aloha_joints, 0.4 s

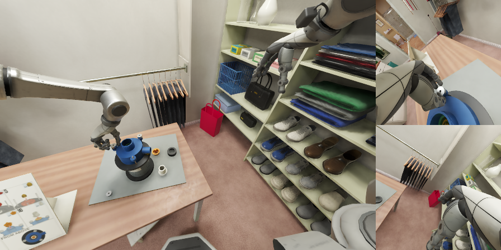R joints 64 84 -17 113 -94 100 -138, 499 -324 527, 0 0 -100, 100 0 0, 104, tips 9 -10 133, 25 112 135, 7 113 135, -11 113 131. L joints 100 58 -111 99 -88 90 -25, 549 287 233, 0 -8 -100, 16 -98 8, 29, tips 15 -28 134, 25 -73 135, 6 -73 135, -11 -44 71. Torso joints 765. Base. Camera 138 -13 699, 73 -10 -68, -13 -99 0
[1.746, 1.020, -1.940, 1.733, -1.541, 1.568, -0.441, 0.28, 0.015, -0.028, 0.134, 0.025, -0.073, 0.135, 0.006, -0.073, 0.135, -0.011, -0.044, 0.071, 1.113, 1.473, -0.296, 1.965, -1.634, 1.744, -2.409, 1.00, 0.009, -0.010, 0.133, 0.025, 0.112, 0.135, 0.007, 0.113, 0.135, -0.011, 0.113, 0.131, 0.765, 0.000, 0.000, 0.000]

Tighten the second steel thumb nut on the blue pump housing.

[1.640, 0.993, -1.925, 1.431, -1.097, 1.678, 0.054, 0.28, 0.015, -0.028, 0.134, 0.025, -0.074, 0.135, 0.006, -0.073, 0.135, -0.011, -0.044, 0.071, 1.113, 1.473, -0.296, 1.965, -1.632, 1.744, -2.408, 1.00, 0.009, -0.010, 0.133, 0.025, 0.112, 0.135, 0.007, 0.113, 0.135, -0.011, 0.113, 0.131, 0.765, 0.000, 0.000, 0.000]
